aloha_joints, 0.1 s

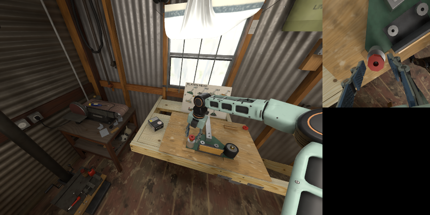R joints 16 57 71 94 -56 71 -107, 493 252 125, 0 2 -100, -10 -99 -2, 57. Torso joints 413. Base. Camera -5 181 688, 69 43 -58, 53 -85 0
[0.280, 0.998, 1.243, 1.646, -0.985, 1.237, -1.868, 0.42, 0.413, 0.000, 0.000, 0.000]

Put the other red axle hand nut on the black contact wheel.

[0.282, 1.001, 1.246, 1.646, -0.988, 1.240, -1.903, 0.42, 0.413, 0.000, 0.000, 0.000]
